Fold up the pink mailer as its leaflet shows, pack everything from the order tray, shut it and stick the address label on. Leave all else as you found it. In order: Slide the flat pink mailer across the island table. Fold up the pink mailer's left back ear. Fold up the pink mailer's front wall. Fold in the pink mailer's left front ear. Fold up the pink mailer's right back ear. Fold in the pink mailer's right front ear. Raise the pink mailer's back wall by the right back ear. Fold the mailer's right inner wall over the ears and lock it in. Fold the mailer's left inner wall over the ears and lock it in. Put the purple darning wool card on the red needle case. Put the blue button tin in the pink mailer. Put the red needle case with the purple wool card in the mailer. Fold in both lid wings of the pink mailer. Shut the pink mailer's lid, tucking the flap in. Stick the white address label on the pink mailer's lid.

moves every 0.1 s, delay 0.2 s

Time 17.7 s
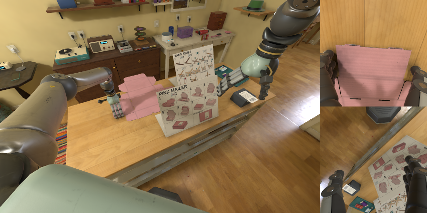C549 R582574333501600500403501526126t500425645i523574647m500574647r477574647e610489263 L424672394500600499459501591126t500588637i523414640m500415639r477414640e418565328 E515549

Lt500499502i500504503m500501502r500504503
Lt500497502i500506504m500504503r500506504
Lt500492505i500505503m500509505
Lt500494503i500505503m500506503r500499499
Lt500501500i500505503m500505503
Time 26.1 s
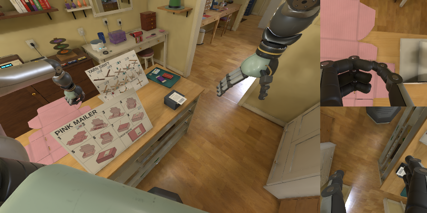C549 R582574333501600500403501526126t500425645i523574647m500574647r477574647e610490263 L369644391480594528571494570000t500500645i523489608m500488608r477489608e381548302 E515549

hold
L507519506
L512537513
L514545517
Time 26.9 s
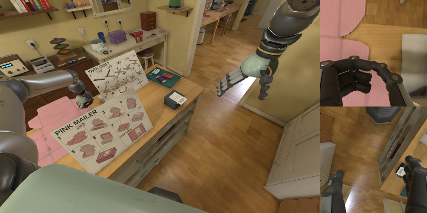C549 R582574333501600500403501526126t500425645i523574647m500574647r477574647e610490263 L375664398480594527571494570000t500500645i523489608m500488608r477489608e391556312 E515549

L501514500
L501508499
hold
hold
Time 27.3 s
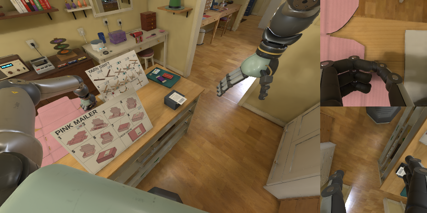C549 R582574333501600501403501526126t500425645i523574647m500574647r477574647e610490263 L376670399480594529571494570000t500498644i523489608m500488608r477489608e395562316 E515549

Lt500503502
L499504496499500500500
L499503490t500504503
L498503484t500504503
L495503482t500504502
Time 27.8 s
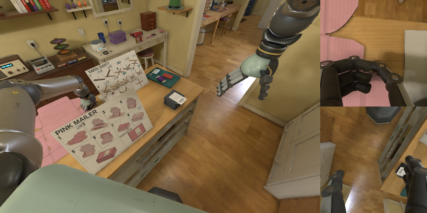C549 R582574333501600500403501526126t500425645i523574647m500574647r477574647e610490263 L376670399480594529571494570000t500498644i523489608m500488608r477489608e395562316 E515549

L491504482
L484505478
L476505472498500501500
L469505465t500499500
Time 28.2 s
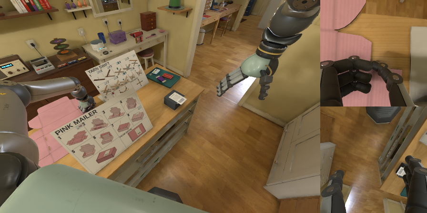C549 R582574333501600500403501526126t500425645i523574647m500574647r477574647e610490263 L375670394480594529571493570000t500502646i523489608m500488608r477489608e390560311 E515549

L466506461498499501500t500497500
L463506458t500497499
L462506456498500501500t500496499
L461506456t500496499
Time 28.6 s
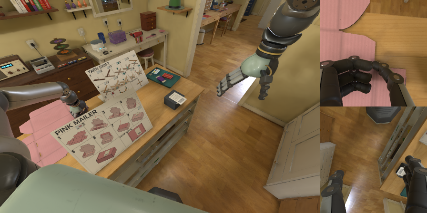C549 R582574333501600500403500526126t500425645i523574647m500574647r477574647e609490263 L364669382479594528571495570000t500504646i523489608m500488608r477489608e381558301 E515549

L461506456t500496499
L461506456t500496499
L461506455
L462506456
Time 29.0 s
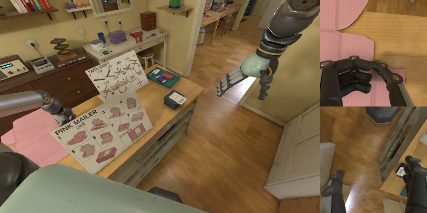C549 R582574333501600500403500526126t500425645i523574647m500574647r477574647e609490263 L348669366479594528571495570000t500501645i523489608m500488608r477489608e372556287 E515549

L462506456
L464506458
L466506460
L471506465
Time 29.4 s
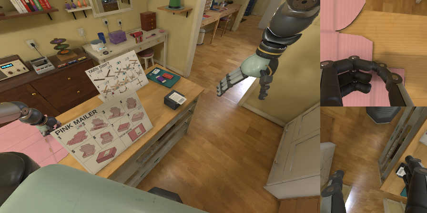C549 R582574333501600500403500526126t500425645i523574647m500574647r477574647e609490263 L333669349479594528571496570000t500499645i523489608m500488608r477489608e366554274 E515549

L475505471
L486497485t500500501
L498487497
L515472499t500501500e496494474
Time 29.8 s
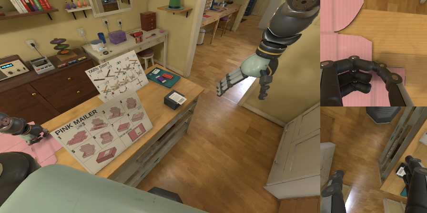C549 R582574333501600500403500526126t500425645i523574647m500574647r477574647e609490263 L321669336479594527571496570000t500499644i523489608m500488608r477489608e365552267 E515549

L527460490
L532455485
L529459485
L518476491
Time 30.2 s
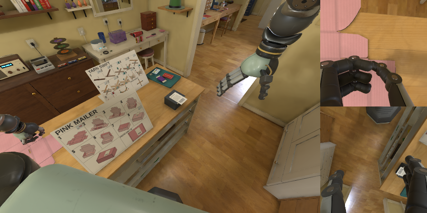C549 R583574333501600500403501526126t500425645i523574647m500574647r477574647e610490263 L326658333478594527571497570000t500499645i523489608m500488608r477489608e364549255 E515549

L506493497
hold
hold
hold
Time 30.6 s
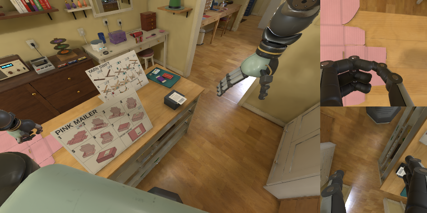C549 R583574333501600500403501526126t500425645i523574647m500574647r477574647e610490263 L333647330478594527571497570000t500500645i523489608m500488608r477489608e363545246 E515549

hold
hold
L502501499
hold
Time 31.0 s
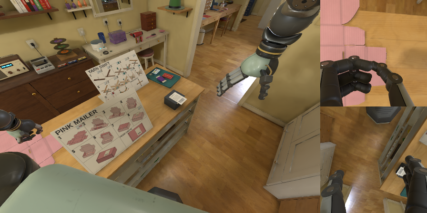C549 R583574333501600500403501526126t500425645i523574647m500574647r477574647e610490263 L333647330478594527571497570000t500500645i523489608m500488608r477489608e363545246 E515549

hold
hold
B499501502
B498505508
B495511517
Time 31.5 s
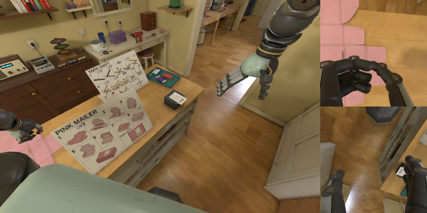C549 R583574333501600500403501526126t500425645i523574647m500574647r477574647e610490263 L334647330478594527571497570000t500500645i523489608m500488608r477489608e363545246 E515549

B492518526
B489524536
B487529544
B484533551
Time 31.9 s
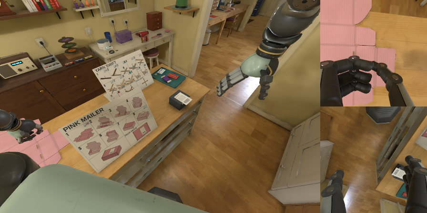C549 R582574333500600500403500526126t500425645i523574647m500574647r477574647e609490263 L333646330478594526571497570000t500500645i523489608m500488608r477489608e362545246 E515549

B482537557
B480540563
B477544570
B476546572
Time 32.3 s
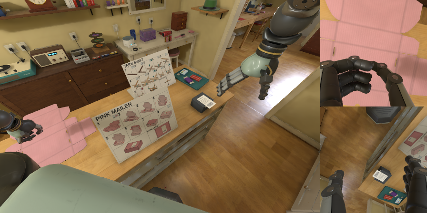C549 R582574333501600500403501526126t500425645i523574647m500574647r477574647e610490263 L334647330478594526571497570000t500500645i523489608m500488608r477489608e363545246 E515549

B475549576
B474551580
B473552582
B473551581
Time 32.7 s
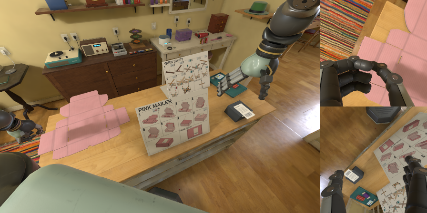C549 R582574333501600500403501526126t500425645i523574647m500574647r477574647e610490263 L334647330478594526571497570000t500500645i523489608m500488608r477489608e363545246 E515549

L500500498 B474550579
B474550579
B476547574
B477544569
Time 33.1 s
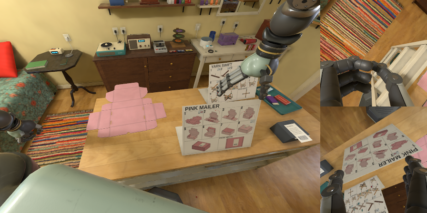C549 R583574333501600500403501526126t500425645i523574647m500574647r477574647e610489263 L334647330478594526571497570000t500500645i523489608m500488608r477489608e363545246 E515549

B479541565
B481538560
B484534553
B486529545
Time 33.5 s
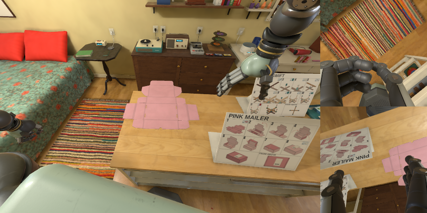C549 R583574333501600500403501526126t500425645i523574647m500574647r477574647e610490263 L334647330478594527571497570000t500500645i523489608m500488608r477489608e364545246 E515549

B489524538
B491519530
B494514521
B497508512
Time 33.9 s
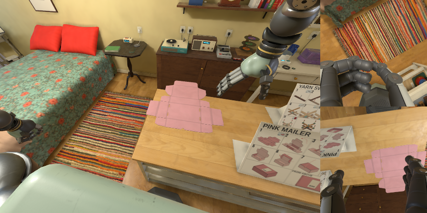C549 R583574333501600500403501526126t500425645i523574647m500574647r477574647e611490263 L334647330479594527571496570000t500500645i523489608m500488608r477489608e364545246 E515549

hold
hold
hold
hold
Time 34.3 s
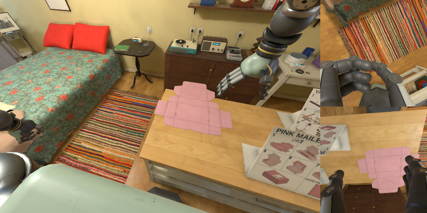C549 R583574333501600500403501526126t500425645i523574647m500574647r477574647e611490263 L334647330478594527571496570000t500500645i523489608m500488608r477489608e364545246 E515549

hold
hold
hold
hold
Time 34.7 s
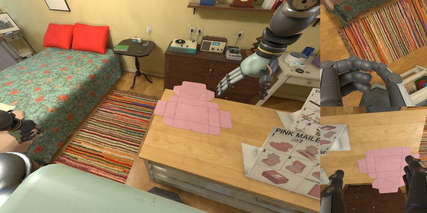C549 R583574333501600500403501526126t500425645i523574647m500574647r477574647e610490263 L334647330478594527571497570000t500500645i523489608m500488608r477489608e363545246 E515549

R501501499
R501502501501499500500
R501506506502498501500
R501511512502497501500e505512510
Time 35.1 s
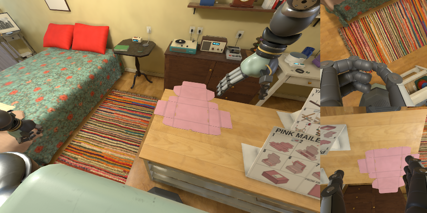C549 R583574333501600500403501526126t500425645i523574647m500574647r477574647e610490263 L334647330478594527571497570000t500500645i523489608m500488608r477489608e363545246 E515549

R502516519503495502500e507519515
R504521524504494502500e509523516
R506526527506494502500e511527518
R508530528506494502500e512531517
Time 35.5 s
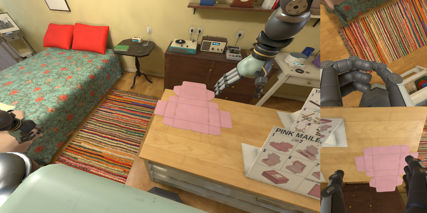C549 R583578339499600504402498521126t500425645i523574647m500574647r477574647e612494267 L334647330478594527571497570000t500500645i523489608m500488608r477489608e363545246 E515549

R511534529506494501500e512536518
R515539529507495500500e513540517
R518542526507496500500e514542514
R521544522506497499500e513544511
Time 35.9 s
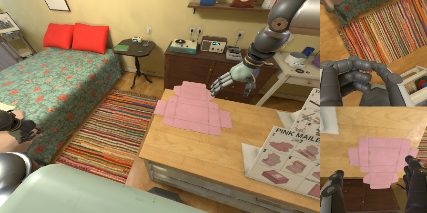C549 R586591352496599511401495511126t500425645i523574647m500574647r477574647e616508276 L334647330478594527571497570000t500500645i523489608m500488608r477489608e363545246 E515549

R525545517504498498500e511543508
R527547513503499497500e509541506
R528546508503499497500e509539503
R527543503502500496500e508534500
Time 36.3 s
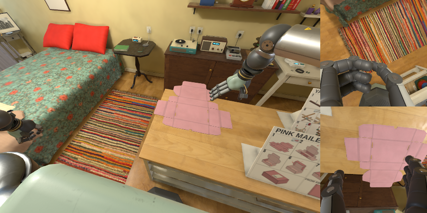C549 R595610362497598518400496506126t500425645i523574647m500574647r477574647e621527281 L334647330478594527571497570000t500500645i523489608m500488608r477489608e363545246 E515549

R525538499501501496500e507530498
R521530497500500497500e504524499
R517524496499500497500e504520499
R510516497
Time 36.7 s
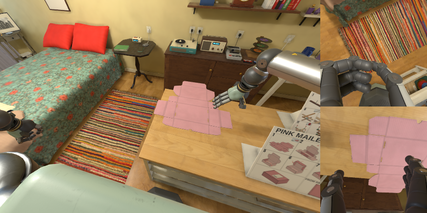C549 R606628365502598520400501506126t500425645i523574647m500574647r477574647e624541282 L334647330478594527571497570000t500500645i523489608m500488608r477489608e363545246 E515549

R505508497
hold
hold
hold
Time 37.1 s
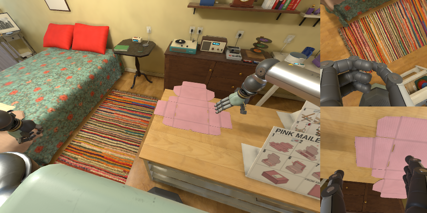C549 R612636364505598519400504506126t500425645i523574647m500574647r477574647e625548281 L334647330478594526571497570000t500500645i523489608m500488608r477489608e363545246 E515549

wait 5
Rt500506503i500497501m500497501r500497501
Rt500529509i500484506m500484506r500484506
Rt500563509i500462510m500462510r500462510
Rt500590495i500450509m500450509r500450509
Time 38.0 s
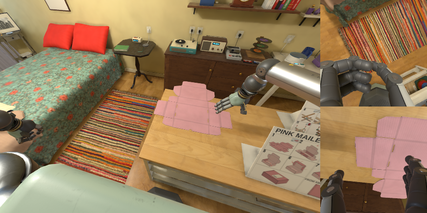C549 R612636364505598519400504506126t500425645i523573647m500573647r477573647e625548281 L334647330478594527571497570000t500500645i523489608m500488608r477489608e363545246 E515549

Rt500591478i500454504m500454504r500454504
hold
Rt500536480
Rt500515490i500493498m500490499r500493498
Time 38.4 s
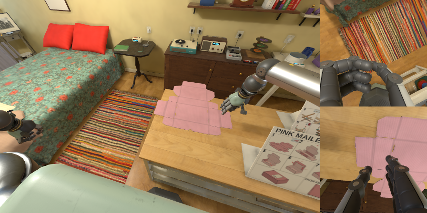C549 R612636364505598519400504506009t500501651i523529658m500529658r477529658e625548281 L334647330478594527571497570000t500500645i523489608m500488608r477489608e363545246 E515549

Rt500507494i500486490m500479491r500486490
Rt500492500i500492476m500476475r500492476
Rt500482501i500500460m500478458r500500460
Rt500482501i500508465m500486456r500508465
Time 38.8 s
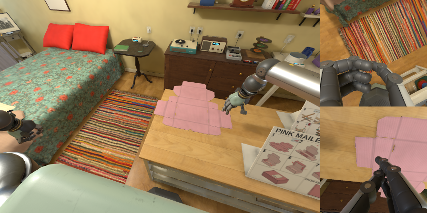C549 R611636364505598519400504506000t500519644i523509654m500529657r477509654e625548281 L334647330478594527571497570000t500500645i523489608m500488608r477489608e363545246 E515549

Rt500484503i500509479m500483464r500509479
Rt500495499i500505493m500496484r500505493
Rt500494500i500504497m500502497r500504497
Rt500498498i500502496m500501498r500502496
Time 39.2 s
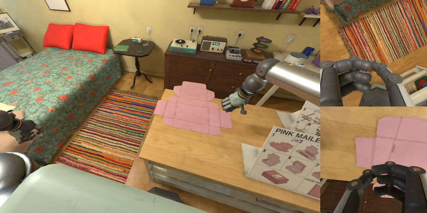C549 R611636364505598519400504506000t500504644i523508613m500512614r477508613e625548281 L334647330478594527571497570000t500500645i523489608m500488608r477489608e363545246 E515549

Rt500497501m500500497 L512501503500497499500
L532501510501490497500
Rm500499499 L547501515501486495500
Rm500499499 L550501516501485495500e500507519
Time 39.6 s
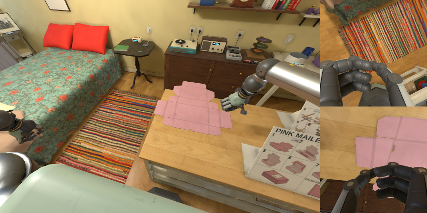C549 R612636364505598519400504506000t500501643i523511608m500513610r477511608e625548281 L336647330478594526570496571000t500500645i523489608m500488608r477489608e363545247 E515549

R500501498t500500501 L549502516501485495500e500509523
Rt500501501m500499499 L549502516500485495500e503508528
L550502516500485495500
L551502517501485495500
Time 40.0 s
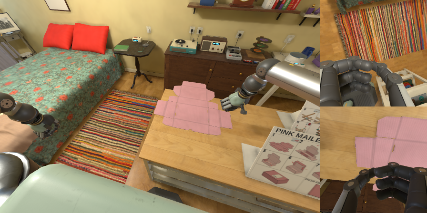C549 R611636364505598519400504506000t500499644i523511608m500512609r477511608e625548281 L356648338480595523552490585000t500500645i523489608m500488608r477489608e363548254 E515549

L549502516501485495500
L550502515501485495500
L550502515501485495500
L550502516501484494500
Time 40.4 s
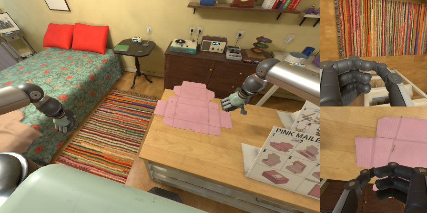C549 R611636364505598519400504506000t500500645i523511608m500511608r477511608e625548281 L378649345482596520531486594000t500500645i523489608m500488608r477489608e365550269 E515549

L549502516501485494500
L549502517501485495500
L548502516501485495500
L550502516501484495500e524504539
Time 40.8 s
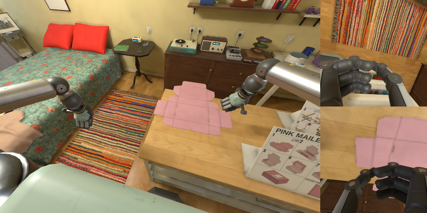C549 R611636363505598519400504506000t500500645i523511608m500511608r477511608e625548281 L401650353486597518507483598000t500500645i523489608m500488608r477489608e371553285 E515549

L550502516501484495500e526502538
L550502516501485495500
L549502516501485495500
L550502516501485494500
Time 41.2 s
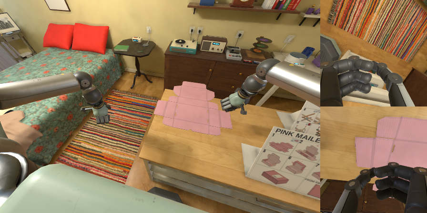C549 R611636363505598519400504506000t500500645i523511608m500511608r477511608e625548281 L423651360489598516483482597000t500500645i523489608m500488608r477489608e381555302 E515549

L549502516501485494500
L549502516501485495500
R500504499 L550502516501485495500e537504527
R500511499 L549502515501485495500e537502524
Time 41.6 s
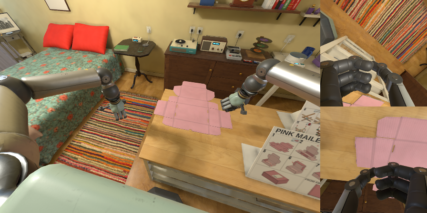C549 R611636363505598519400504506000t500500645i523511608m500511608r477511608e625548281 L444652367494599515460484590000t500500645i523489608m500488608r477489608e394558315 E515549

R500516499 L550501516502485495500e540499523
R500517499 L550502516502485495500e540500520
R500517499 L549502516501485494500e540503517
R500517499 L548502516501486494500
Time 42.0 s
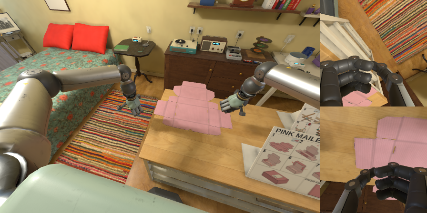C549 R611641363505598519400504506000t500500645i523511608m500511608r477511608e624551281 L469653376498599516436487576000t500500645i523489608m500488608r477489608e415559328 E515549

R500516499 L548502516502486495500
R500516499 L550502516502485495500
R500517499 L550501516501485495500
R500517499 L549502516501485495500
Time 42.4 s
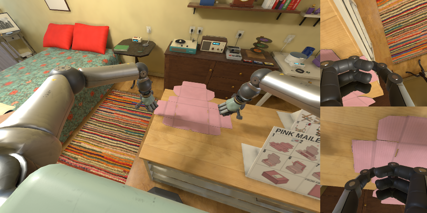C549 R611647363505598519400504506000t500500645i523511608m500511608r477511608e624553282 L488653382502599517422491562000t500500645i523489608m500488608r477489608e429561333 E515549

R500513499 L538501512502488496500
R499506498 L518500504
L502500500
hold
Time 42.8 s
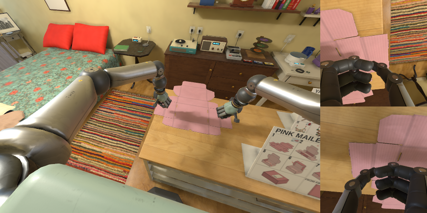C549 R611654363505598519400504506000t500500645i523511608m500511608r477511608e622557282 L508654389504598519410496544000t500500645i523489608m500488608r477489608e448564335 E515549

L498501499500500499500
hold
hold
hold
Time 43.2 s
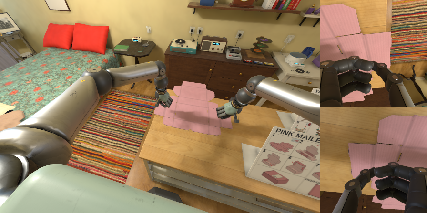C549 R611654363505598519400504506000t500500645i523511608m500511608r477511608e623557282 L509654389505598519410496543000t500500645i523489608m500488608r477489608e449564335 E515549

hold
L498500500
L497500500
hold
hold
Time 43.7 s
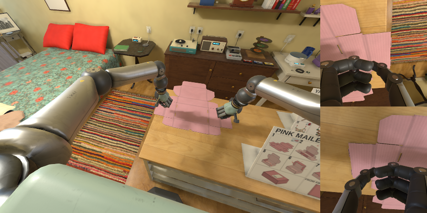C549 R611654363505598519400504506000t500500645i523511608m500511608r477511608e623557282 L509654390505598519410497543000t500500645i523489608m500488608r477489608e448564335 E515549

hold
R505508516507501498500 L505508515506500499500
R511516533513501496500 L510515531512500497500
R513521540515500496500 L512519538514500496500
R513519541515500496500 L512518538514501496500
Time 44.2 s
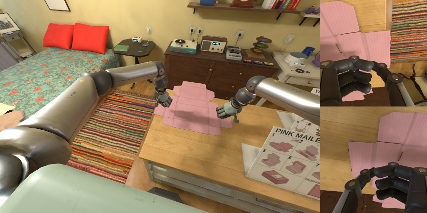C549 R612655366506597523400505506000t500500645i523511608m500511608r477511608e622558283 L510655393506597522410496543000t500500645i523489608m500488608r477489608e449565335 E515549

R513519539516500496500 L512518537515501496500
R513519537516500496500 L511518535515500496500
R510519528512500496500 L508516526511500497500
R506517517508500497500 L504515514506500498500
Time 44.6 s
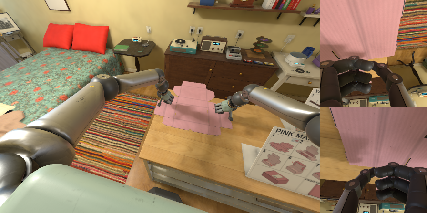C549 R618663384511590543401509508000t500500645i523511608m500511608r477511608e617567285 L515663409511590541410492542000t500500645i523489608m500488608r477489608e455571333 E515549

R502515507 L502514505503500499500
R500513501 L500512501
R498512499t500498501 L500507499
Rt500497502
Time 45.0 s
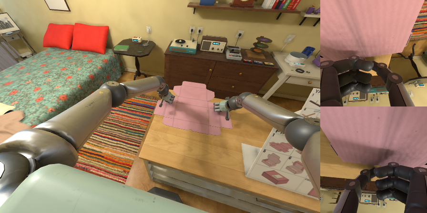C549 R622669393515583554401512509000t500502644i523511608m500511608r477511608e611574288 L517670417513585550409490541000t500500645i523489608m500488608r477489608e461576331 E515549

R497511498 L500505500
Rt500496503 Lt500501501
hold
R496510498t500495504 L501504498
R492505495497500501500 L504503494498500501500t500502502
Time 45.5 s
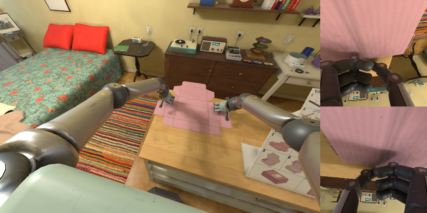C549 R622670395515582555401512510000t500503643i523511608m500511608r477511608e610575289 L517671418514585551409490541000t500499644i523489608m500488608r477489608e462577331 E515549

R487501490494500502500t500494504 L505502489496500501500
R484501481491499503500t500496503e503489502 L499502480492501502500t500501501e498493503
R482501473488499503500 L490502473489501503500e494491504
R482501469486500504500t500500501 L485502470487500504500
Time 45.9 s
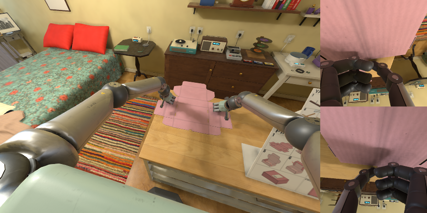C549 R619669392514585551401510509000t500498646i523511608m500511608r477511608e611574288 L519670415513587548409491541000t500501646i523489608m500488608r477489608e462576331 E515549

R483501468485500504500 L484502471486500504500
R484501469485500504500 L484502471487500504500
R485501470487500504500 L484502471488500503500t500501500
R485501470490500503500t500501499 L485502471491500502500
